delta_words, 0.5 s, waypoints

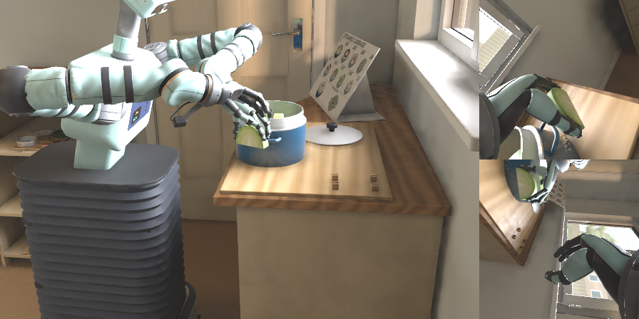R 31 324 1045, 76 64 -11, 36 -27 89, 31, tips 13 18 105, 18 61 105, 3 62 106. L 15 453 1292, 14 99 -8, -82 16 55, 79, tips 13 7 104, 18 -84 106, 3 -85 105. Base. Camera 589, -1 37 93, 100 3 0

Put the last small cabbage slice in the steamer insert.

R right 0t499500500i500500500 L right 42 up 70 away 59 cw 28 close 15t500483503i500510502m500507500 B500500500
